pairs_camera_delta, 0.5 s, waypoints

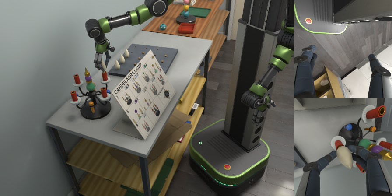R -246 -176 1525, -5 89 45, -49 37 -79, 26, tips 0 -22 145, 12 21 146, -12 22 146. L 666 88 1535, 40 57 72, 75 -66 11, 126, tips 0 75 145, 12 -74 147, -12 -74 147. Base. Camera 1810, -7 -78 -62

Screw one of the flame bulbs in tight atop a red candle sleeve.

R: position x=+0 y=+2 z=-2 rotation rx=+5.3 ry=+57.0 rz=+45.4 grip=-15 thumb thumb_x=+0 thumb_y=+14 thumb_z=-5 index index_x=+0 index_y=-10 index_z=-3 middle middle_x=+0 middle_y=-10 middle_z=-3 | L: position x=+0 y=+0 z=+0 | base forward=+0 left=+0 turn_left=+0.0
